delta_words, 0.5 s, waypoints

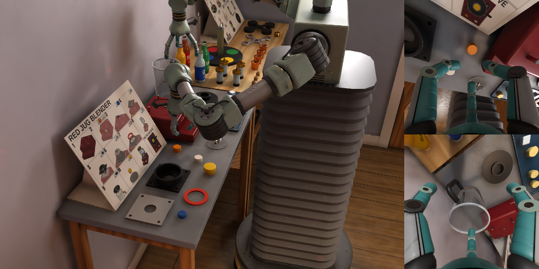R -98 855 1935, 0 100 0, 20 0 -98, 138, tips 0 -77 147, 67 39 147, -67 39 147. L -83 969 1485, 1 100 10, -60 -7 80, 50, tips 0 33 147, 28 -16 146, -29 -17 146. Base. Camera 1084, 0 56 83, 100 0 0

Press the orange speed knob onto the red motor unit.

R right 0 open 1t500500500i500500500m500500500 L left 17 down 35 away 12 tipnear 6 tipleft 8 open 1t500500500i500500500m501501500 B500500500
